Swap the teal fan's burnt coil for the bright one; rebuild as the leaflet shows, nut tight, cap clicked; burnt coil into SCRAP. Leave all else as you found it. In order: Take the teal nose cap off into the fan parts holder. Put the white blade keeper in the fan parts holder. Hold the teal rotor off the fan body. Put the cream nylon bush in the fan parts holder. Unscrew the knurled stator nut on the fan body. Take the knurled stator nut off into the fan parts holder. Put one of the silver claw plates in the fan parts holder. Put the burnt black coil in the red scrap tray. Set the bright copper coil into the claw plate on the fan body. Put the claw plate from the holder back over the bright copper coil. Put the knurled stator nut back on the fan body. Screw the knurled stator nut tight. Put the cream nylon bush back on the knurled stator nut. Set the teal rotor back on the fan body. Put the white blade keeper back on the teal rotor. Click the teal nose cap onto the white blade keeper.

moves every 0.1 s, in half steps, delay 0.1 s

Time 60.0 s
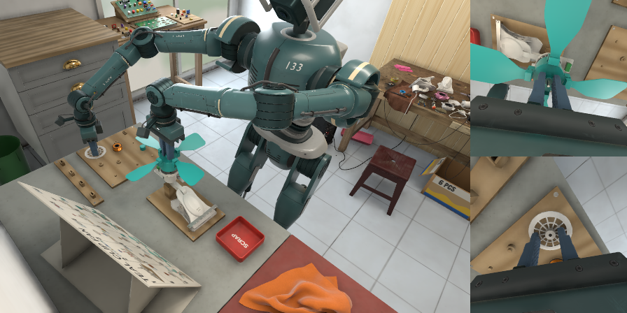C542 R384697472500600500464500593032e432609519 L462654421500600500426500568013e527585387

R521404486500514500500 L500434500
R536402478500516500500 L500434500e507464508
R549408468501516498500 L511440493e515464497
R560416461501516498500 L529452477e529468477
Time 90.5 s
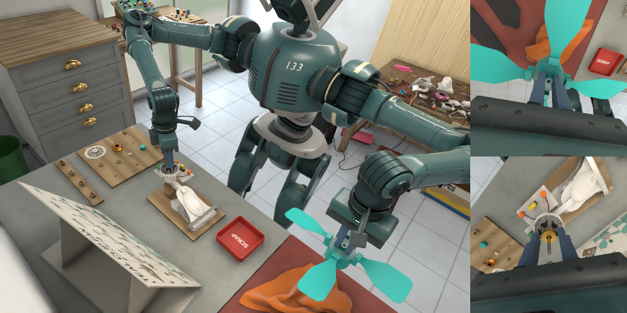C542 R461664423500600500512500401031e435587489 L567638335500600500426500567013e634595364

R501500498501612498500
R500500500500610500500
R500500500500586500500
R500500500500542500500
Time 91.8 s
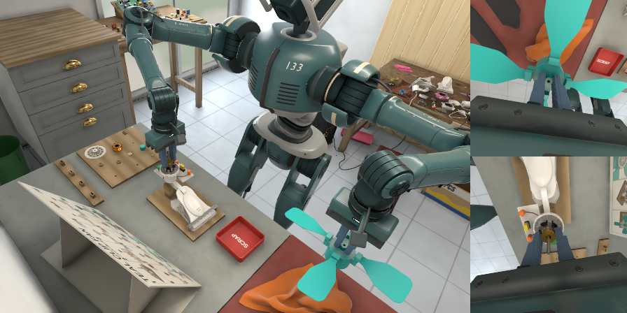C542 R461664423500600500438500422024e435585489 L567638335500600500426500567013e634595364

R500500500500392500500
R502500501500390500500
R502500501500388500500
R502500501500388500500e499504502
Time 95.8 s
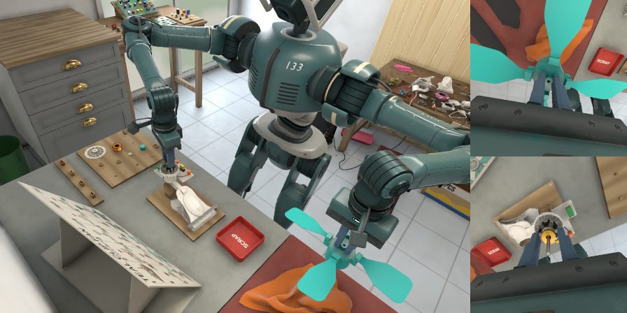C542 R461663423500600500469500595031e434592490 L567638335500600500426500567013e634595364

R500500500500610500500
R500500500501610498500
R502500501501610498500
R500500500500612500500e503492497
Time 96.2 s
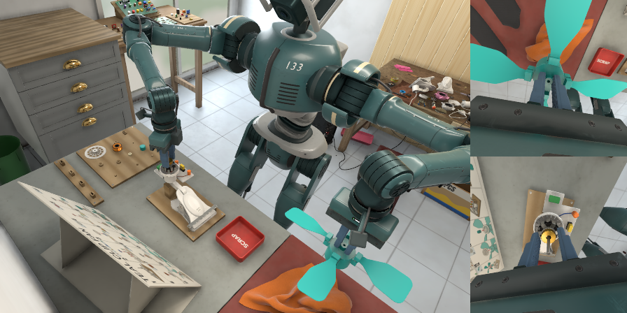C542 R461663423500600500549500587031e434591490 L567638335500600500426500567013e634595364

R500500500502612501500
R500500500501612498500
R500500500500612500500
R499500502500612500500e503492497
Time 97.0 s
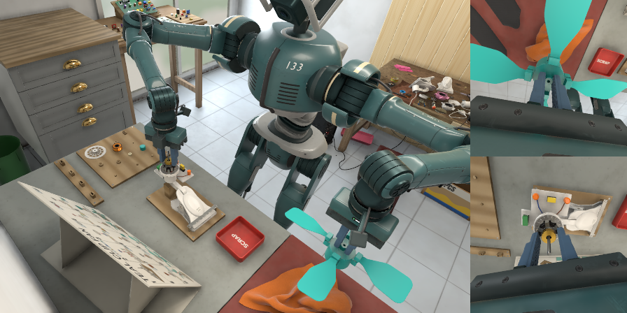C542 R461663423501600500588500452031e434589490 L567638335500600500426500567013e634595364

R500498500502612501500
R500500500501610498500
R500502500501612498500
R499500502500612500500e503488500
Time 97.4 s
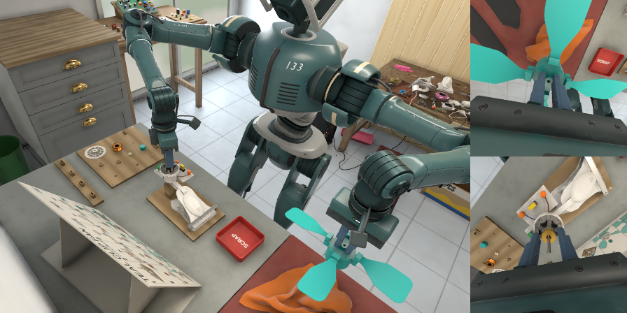C542 R461663423500600500523500403031e434587489 L567638335500600500426500567013e634595364

R500498500500612500500
R500500500501610498500
R500500500503586500500
R500500500502542501500
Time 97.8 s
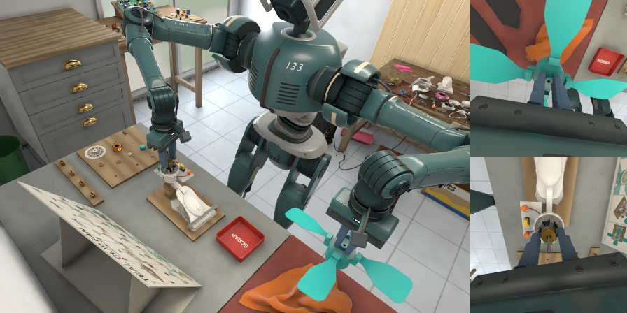C542 R461663423500600500440500420031e435585489 L567638335500600500426500567013e634595364

hold
hold
R500500500500500500469
hold
hold
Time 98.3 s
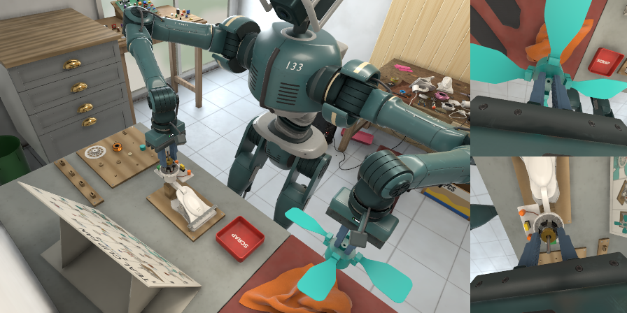C542 R461663423500600500436500423025e435585489 L567638335500600500426500567013e634595364

hold
R500500500500492500500
R500500500498454499500
R500500500498412499500e500502500
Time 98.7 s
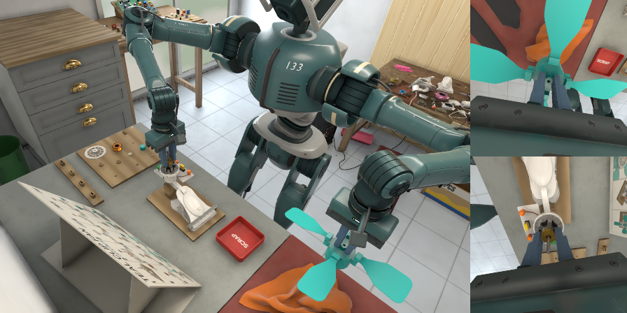C542 R461663423500600500438500421023e435585489 L567638335500600500426500567013e634595364

R502500501500392500500
R502500501499388502500
R502500501498390499500
R502500501498390499500
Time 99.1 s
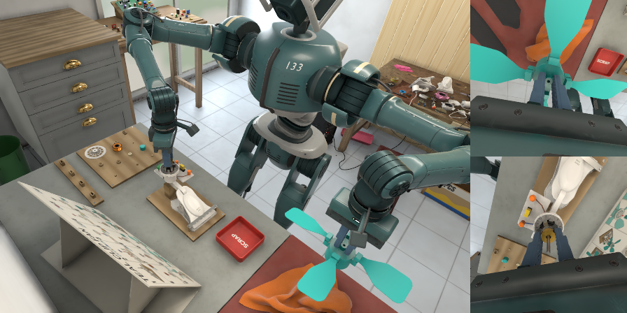C542 R461663423500600500507500400023e435586489 L567638335500600500426500567013e634595364

R502500501497388500500e500504500
R502500501497388500500
R502500501498388499500
R500500503500388500500
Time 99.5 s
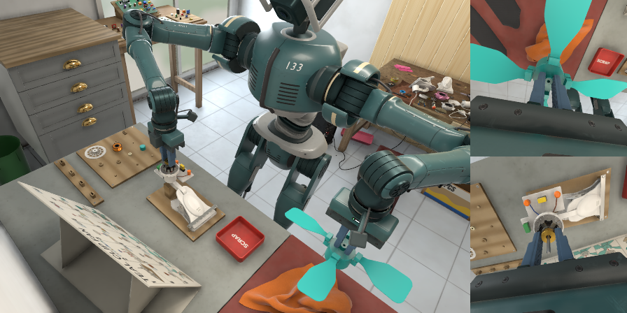C542 R461663423500600500578500438023e434588489 L567638335500600500426500567013e634595364

R500500503500388500500
R500500503500388500500e500502500
R500500503500390500500
R500500503500388500500
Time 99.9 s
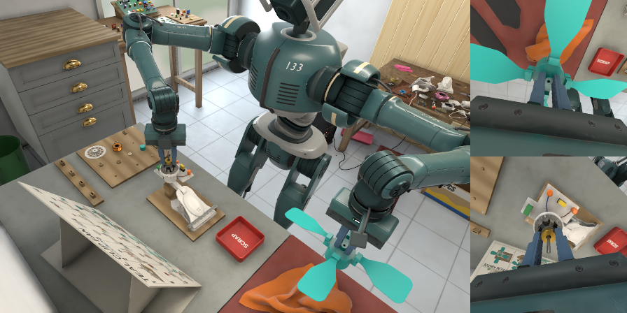C542 R461663423500600500599500516023e434590490 L567638335500600500426500567013e634595364

R500500503498388499500
R499500502498390499500e498502506
R499500502500388500500
R499500502499388502500
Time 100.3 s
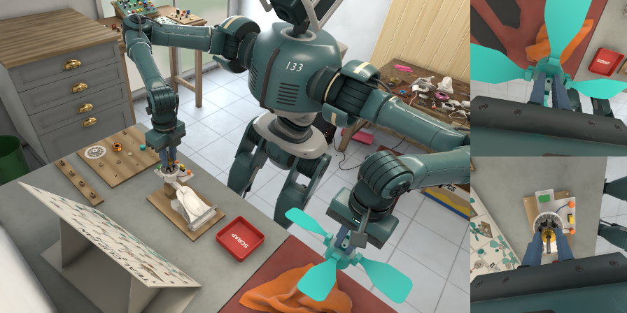C542 R461663423501600500546500589023e434591490 L567638335500600500426500567013e634595364

R499500502499388502500
R499500502499390502500e500502500
R499500502499390502500
R499500502499388502500
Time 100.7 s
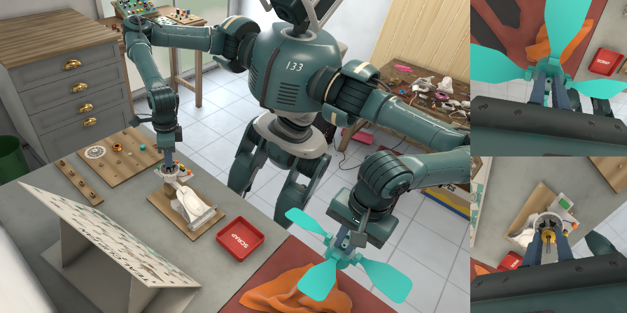C542 R461663423500600500474500597023e433592490 L567638335500600500426500567013e634595364

R500500500498388499500
R500500500498388499500e500500500
R500500500498390499500
R500500500498396499500
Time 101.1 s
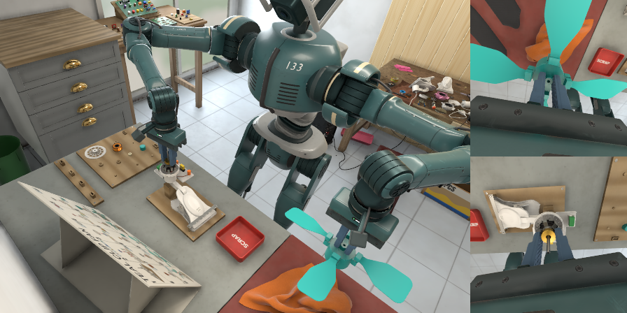C542 R461663423500600500411500546023e433593490 L567638335500600500426500567013e634595364

R500498500500434500500
R500496500
hold
R500498500
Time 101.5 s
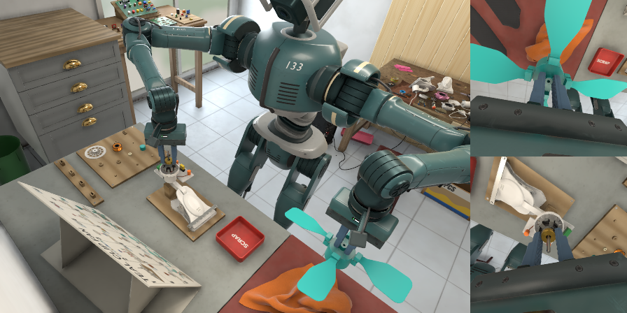C542 R461663423500600501400500498023e433593490 L567638335500600500426500567013e634595364

hold
hold
R500474500
R500446500
R500434500
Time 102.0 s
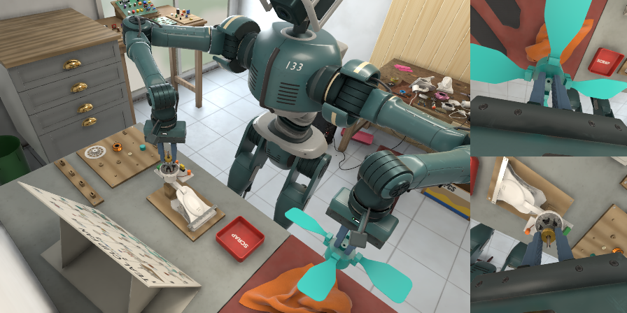C542 R461657423500600501400500498023e433591491 L567638335500600500426500567013e634595364

R497438503e503468513
R485454519500506500500e499474530
R471474539500514500500
R456500557500518500500
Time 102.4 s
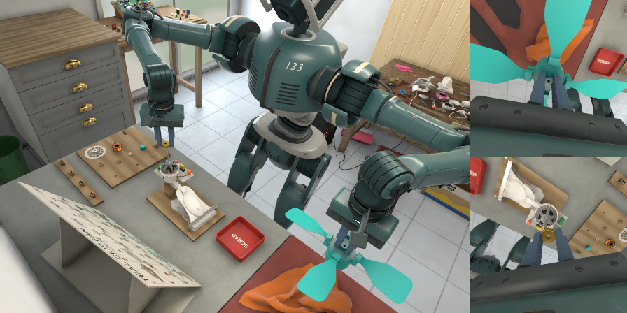C542 R458647427500600500400500503023e433586497 L567638335500600500426500567013e634595364

R445520571500516500500
R443536577500516500500
R445546574500518500500
R448556571502518501500
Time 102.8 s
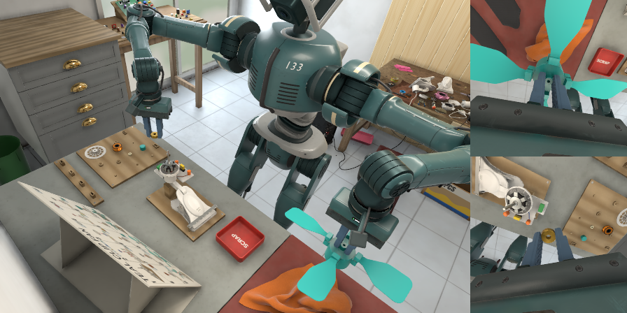C542 R446654443500600500401500516023e432592516 L567638335500600500426500567013e634595364

R450562565502518501500e508524566
R455570559500518500500
R457576553500516500500
R464584548500516500500
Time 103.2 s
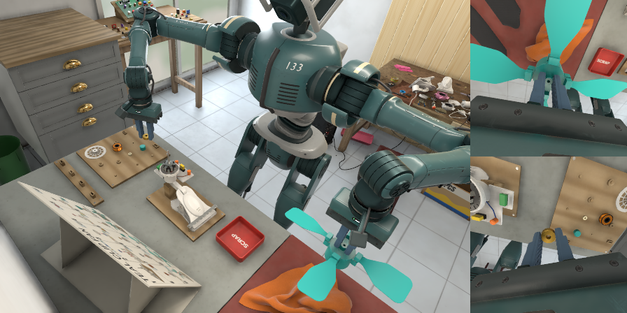C542 R438667455500600500404500528023e433596526 L567638335500600500426500567013e634595364

R470590540500518500500
R478594531499518502500
R484594523499518502500
R489582514500518500500e496518486
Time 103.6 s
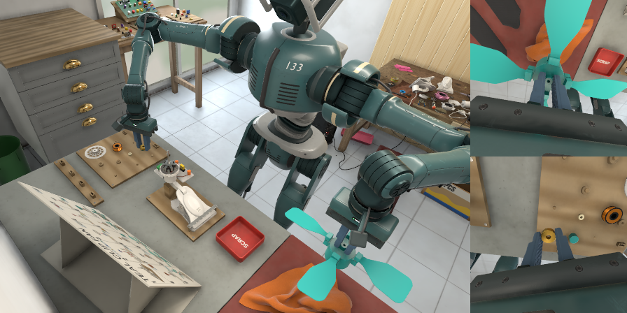C542 R431689463500600500409500541023e435604532 L567638335500600500426500567013e634595364

R495568506500516500500
R497548500
R502532501500504500500
R500514500
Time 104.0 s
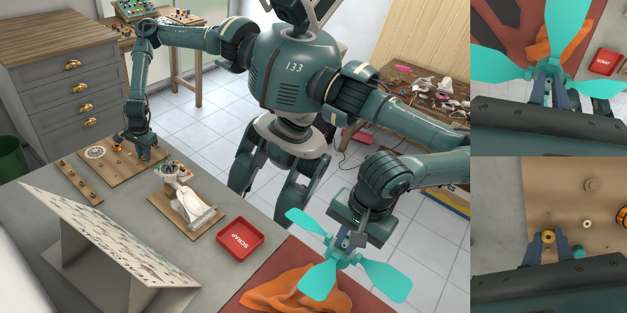C542 R430700464500600500412500548023e434607529 L567638335500600500426500567013e634596364

hold
hold
R500504500500498500528
hold
hold
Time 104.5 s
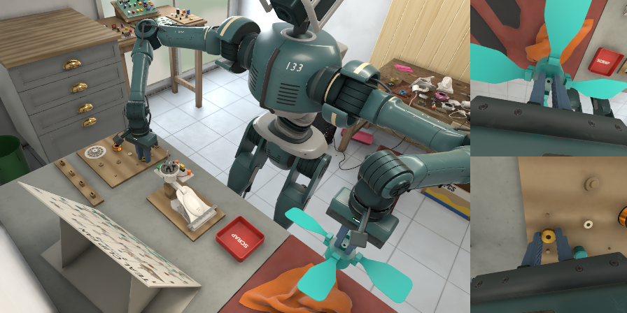C542 R431701464500600500412500548031e434608528 L567638335500600500426500567013e634596364

R496504502
hold
hold
R495502503
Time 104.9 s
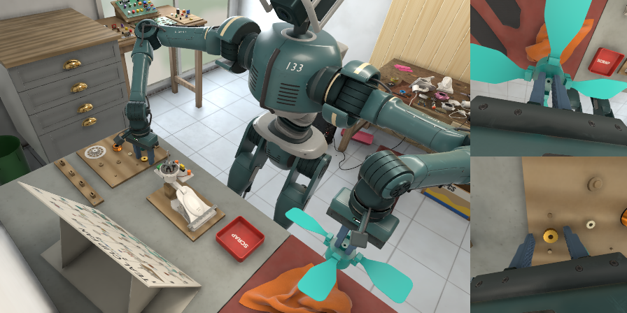C542 R431701464500600500412500548051e434608528 L567638335500600500426500567013e634596364

R495488503
R496468502500502500500
R504432495500508500500
R509406489500516500500
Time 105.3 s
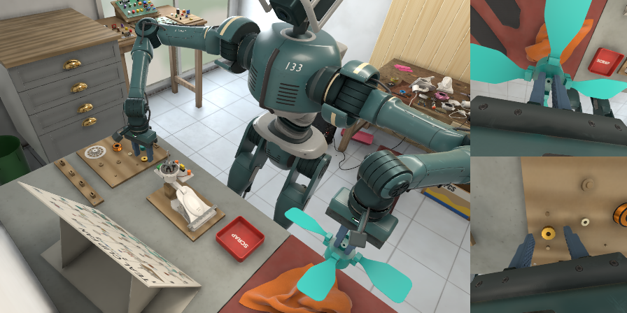C542 R431693464500600500414500550051e434605531 L567638335500600500426500567013e634596364

R514396480500520500500
R523396472501520498500
R532402461501518498500e494466479
R539408449500518500500e490460461
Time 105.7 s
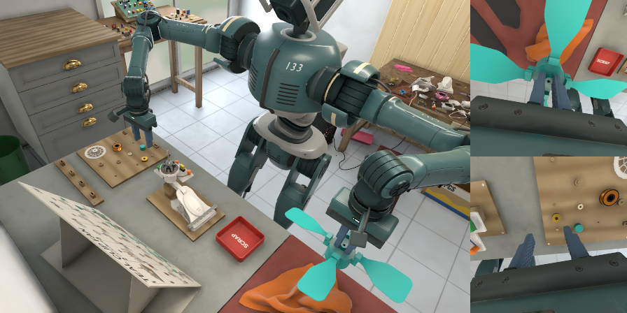C542 R434674459500600500421500561051e435601532 L567638335500600500426500567013e634596364

R544416440500520500500e489464444
R550424435501520498500e490468430
R555434429501520498500
R557444423500520500500
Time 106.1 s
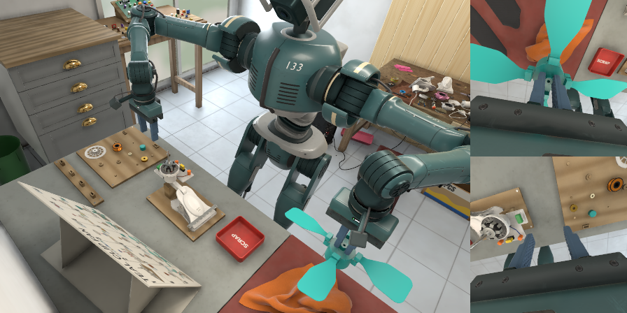C542 R444656446500600500431500572051e432593521 L567638335500600500426500567013e634595364

R561456418500518500500
R561468418501518498500
R554490430498520499500
R540512447498518499500e511492439
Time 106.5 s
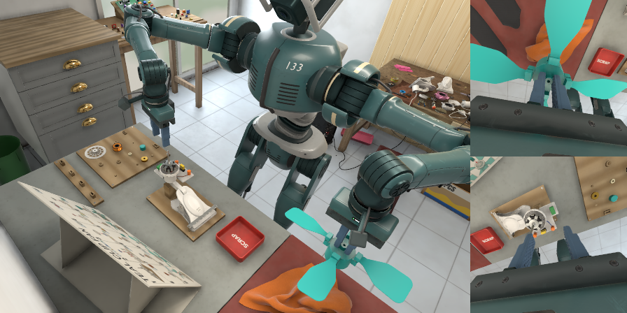C542 R457647428500600501442499581051e433587500 L567638335500600500426500567013e634595364

R523538472498512499500
R508554491
R499566502500500500500
R499566502
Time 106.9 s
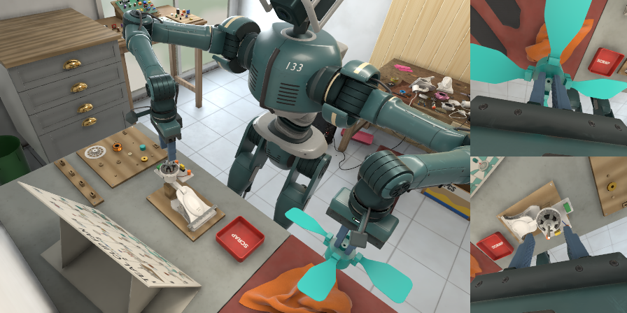C542 R461656423500600500448500586051e434588491 L567638335500600500426500567013e634595364

R500558500
R500546500
R500526500
R500508500
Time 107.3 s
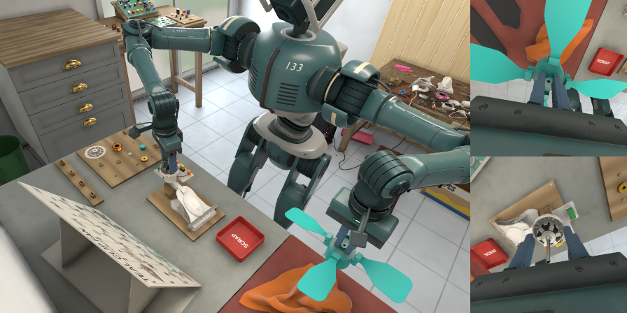C542 R461668423500600501448499585051e433595490 L567638335500600500426500567013e634595364

hold
hold
R500500500500500500460
R500500500500500500460
R500500500500500500460
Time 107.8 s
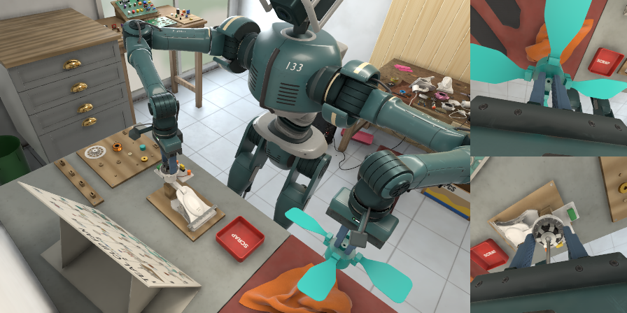C542 R461668423500600500448500585041e433595490 L567638335500600500426500567013e634595364

R500500500500500500490
R500486500500500500490
R500462500500500500490
R500444500
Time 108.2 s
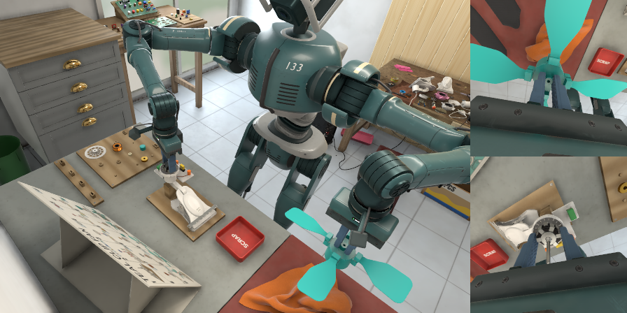C542 R461667423500600501448500585039e433595490 L567638335500600500426500567013e634595364

R500438500
R499438502e504464508
R499438502
R489448507500502500500
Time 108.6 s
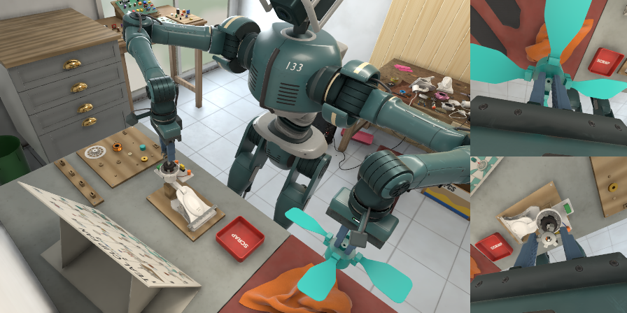C542 R461654423500600500448500585039e434589492 L567638335500600500426500567013e634595364

R471466517500506500500
R448488532500510500500
R428510547500512500500
R419528553500512500500
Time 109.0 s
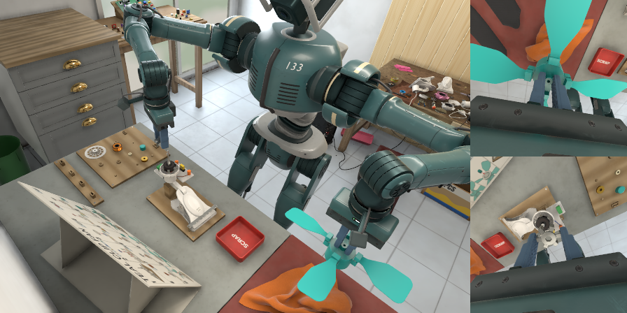C542 R453647428500600500453500588039e433587502 L567638335500600500426500567013e634595364

R419540553500510500500
R421550549502510501500
R427560546502510501500e499522548
R433566544500510500500
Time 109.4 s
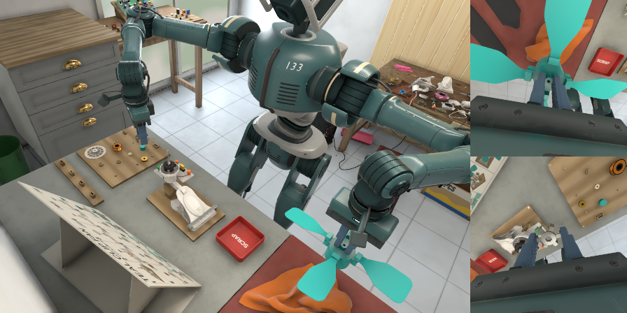C542 R438654438500600500459500591039e432592512 L567638335500600500426500567013e634595364

R436572541499512502500
R444580537499512502500
R452588531500510500500
R463592524500510500500
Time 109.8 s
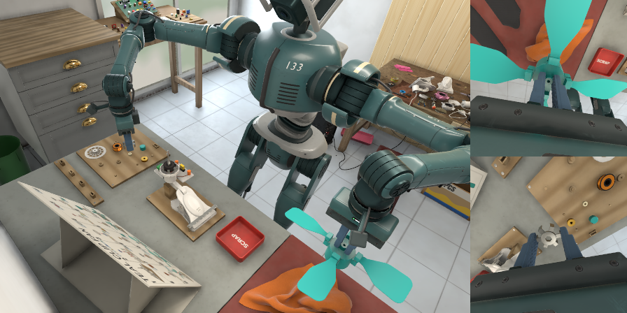C542 R423673448501600500467500595039e432600520 L567638335500600500426500567013e634595364

R471596517499512502500
R481592513499512502500e499528486
R489578507499510502500
R496558502500508500500
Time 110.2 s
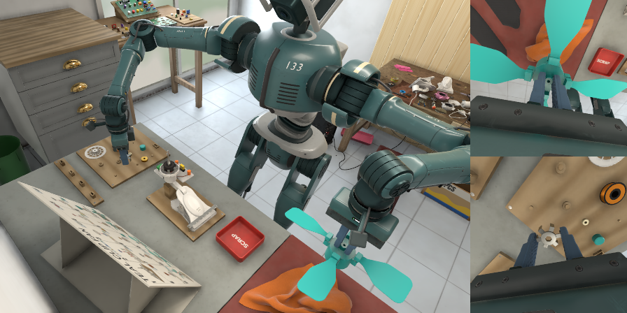C542 R418691452500600500474500597039e432605518 L567638335500600500426500567013e634595364

R500540500
R500522500
hold
hold
